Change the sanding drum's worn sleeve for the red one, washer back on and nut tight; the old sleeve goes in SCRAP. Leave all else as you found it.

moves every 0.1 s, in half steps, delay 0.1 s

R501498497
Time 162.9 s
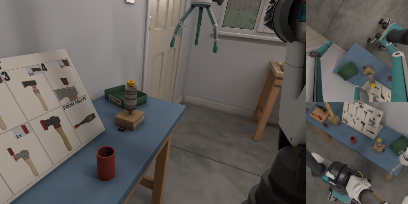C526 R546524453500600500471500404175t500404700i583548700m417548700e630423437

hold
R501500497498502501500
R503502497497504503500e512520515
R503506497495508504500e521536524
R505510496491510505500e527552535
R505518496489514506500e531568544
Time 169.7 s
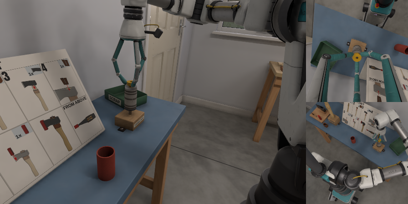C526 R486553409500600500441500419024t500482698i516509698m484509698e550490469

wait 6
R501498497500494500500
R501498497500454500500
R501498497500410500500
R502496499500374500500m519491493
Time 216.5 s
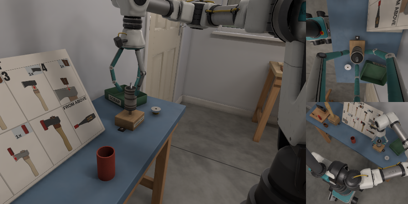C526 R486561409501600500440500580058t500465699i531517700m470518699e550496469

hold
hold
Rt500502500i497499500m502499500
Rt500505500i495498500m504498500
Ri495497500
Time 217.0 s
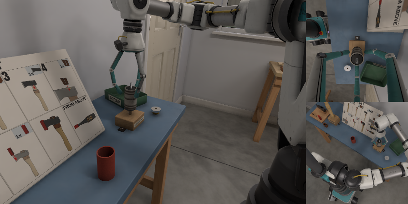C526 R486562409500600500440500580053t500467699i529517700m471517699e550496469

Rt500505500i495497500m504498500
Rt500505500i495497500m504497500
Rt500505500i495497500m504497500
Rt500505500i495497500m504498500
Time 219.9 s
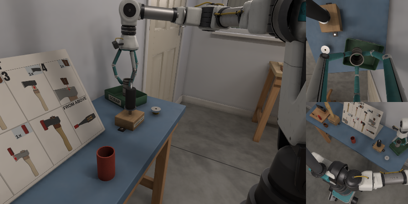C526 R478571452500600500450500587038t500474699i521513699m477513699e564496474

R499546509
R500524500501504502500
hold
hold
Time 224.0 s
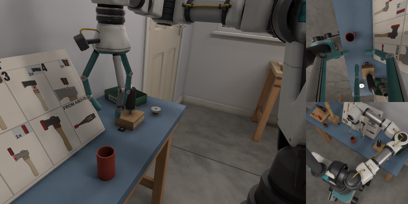C526 R479557356501600500452500588057t500464700i530518700m470517699e510494436

R503564420
R502558446
R501550468
R503532484
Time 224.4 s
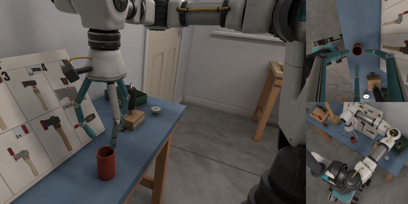C526 R479566345501600501452500588057t500464700i530518700m470517699e505498429

hold
hold
R501500497
hold
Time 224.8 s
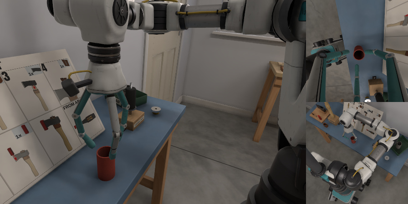C526 R479570343500600500452500588057t500464700i530518700m470517699e505500427

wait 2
R496506501
R491518505
R492534507
R495544504
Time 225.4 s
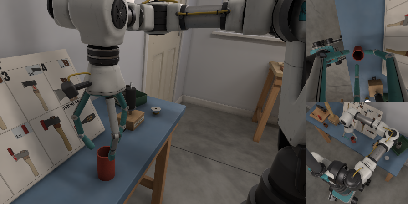C526 R478573343500600500452500588057t500464700i530518700m470517699e505502428

R498544501
R499536498
R501524497
hold
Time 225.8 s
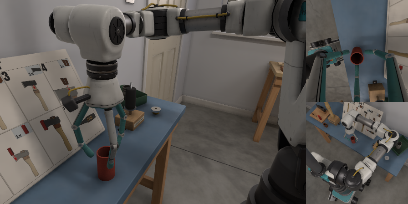C526 R478579344500600500452500588057t500464700i530518700m470517699e506505428

hold
hold
hold
Rt500506500i496497500m504498500
hold
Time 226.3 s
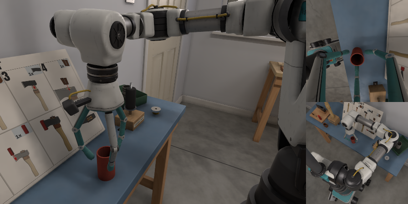C526 R478580344500600500452500588056t500466700i530517700m470517699e506505428

Rt500506500i496497500m504498500
Rt500506500i495498500m504498500
Rt500506500i495498500m504498500
Rt500506500i495498500m504498500
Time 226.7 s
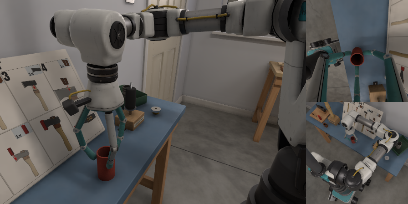C526 R478580344500600500452500588042t500474700i524514700m475514699e506505428

Rt500502499i499499499m501500500
Rt500506498i493495498m507496498
Rt500511496i486491495m514492496
Rt500515496i481488494m518489494
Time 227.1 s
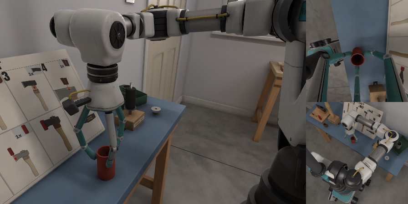C526 R478580344500600500452500588040t500476699i523514699m476514699e506505428

hold
hold
R501480504i482489494
R503460514
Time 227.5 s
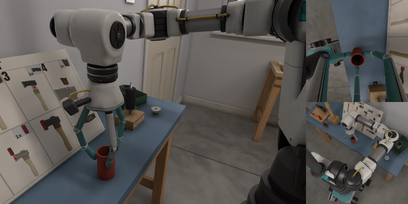C526 R478580344500600500452500588038t500477699i523514699m476514699e506505428

R505436538
R511422562
R513412584
R515408596
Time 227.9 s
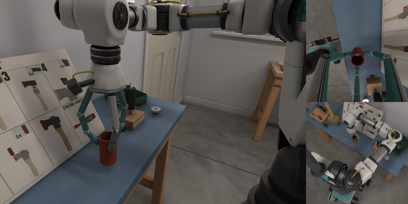C526 R479569352500600500452500588038t500477699i522514699m476514699e510499436

R516408605
R515408607
R516410609
R518412610t500513496i482490494m518490494
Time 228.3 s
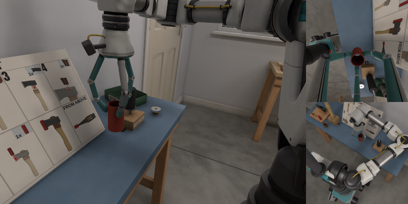C526 R481554370500600500452500588038t500477699i522514699m476514699e520492449

R517414613
R518418615
R516424617
R518432615
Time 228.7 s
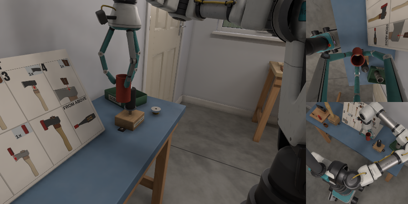C526 R484541388500600499452500588038t500477699i522514699m476514699e533487460

R517446607e578480546
R514464593e572486540
R510492571t500512497i482489494m519491494
R507516550
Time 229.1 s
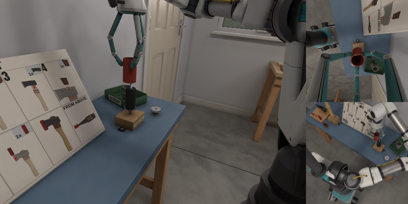C526 R486534405500600499452500588038t500477699i522514699m476514699e545484467

R506536528
R504544511
R503534501
hold
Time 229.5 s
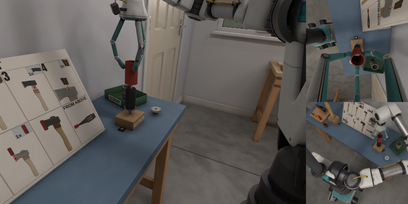C526 R486541409500600500452500588038t500477699i523514699m477514699e548487468

R501506497
hold
hold
hold
R501504497
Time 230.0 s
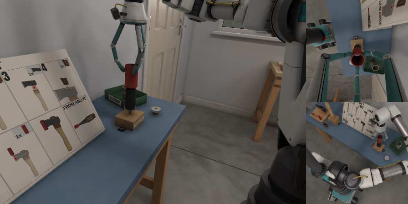C526 R486542409500600500452500588038t500477699i523514699m477514699e549487469

R501512496
R501522496
R501532496
R501548497
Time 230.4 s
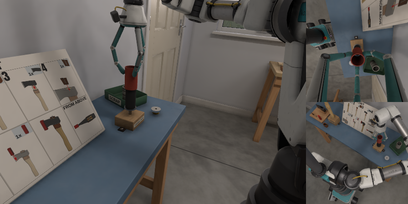C526 R486545408500600500452500588038t500477699i523514699m477514699e549489469

R503562497t500511497i481491494m519490494
R503572497
R502574495
R502564495
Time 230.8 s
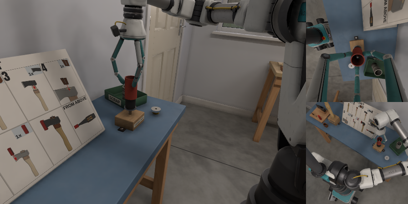C526 R486556408500600500452500588038t500477699i522514699m477514699e550493469

R502550495
R503530497
hold
hold
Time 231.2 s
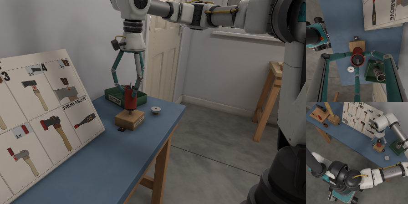C526 R486563408500600500452500588038t500477699i522514699m477514699e550496469

hold
Rt500508498i486492496m514493496
Rt500503500i495497499m505498499
Rt500499500i501500500m499500500
Rt500499500i501501500m499501500
Rt500498500i501501500m498501500
R501498497t500498500i501501500m498501500
Rt500493500i504502500m496502500
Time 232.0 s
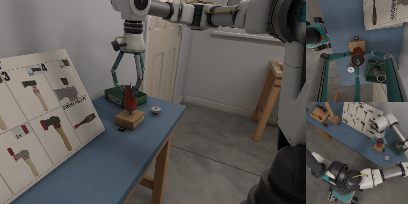C526 R487563408500600500452500588043t500475699i525516699m475516699e550496469

Rt500493500i505502500
Ri503501500m498500500
Rt500498500
R501494497i500499500
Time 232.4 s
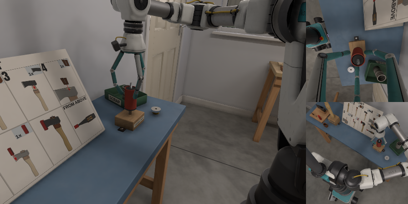C526 R487563408500600500452500588054t500468699i529518699m471517699e550496469

R501480497
R501462497
R501438497e501472502
R501424497
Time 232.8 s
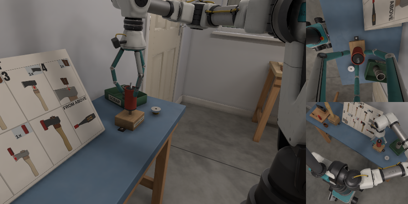C526 R487558408500600500452500588054t500467699i529517699m471516699e550494469

R505420502
R514432510
R530458525
R548488538
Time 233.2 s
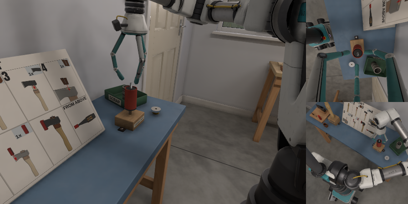C526 R488547410500600500452500588054t500467699i529517699m471516699e551490470

R564526554
R573556563
R577582566
R576594564
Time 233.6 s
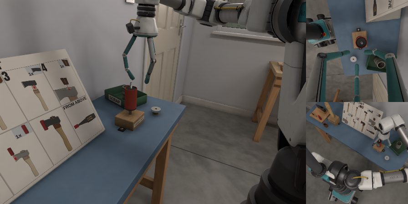C526 R499554419500600500452500588054t500467699i529517699m471516699e567492475

R570604558
R561608551
R548604540
R536592530
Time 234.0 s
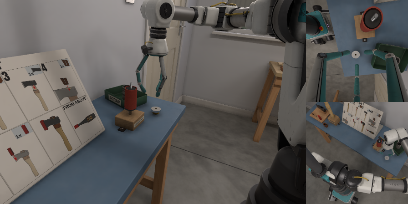C526 R509572428500600500452500588054t500467699i529517699m471516699e583496477

R523574517
R513556508
R507536502
hold
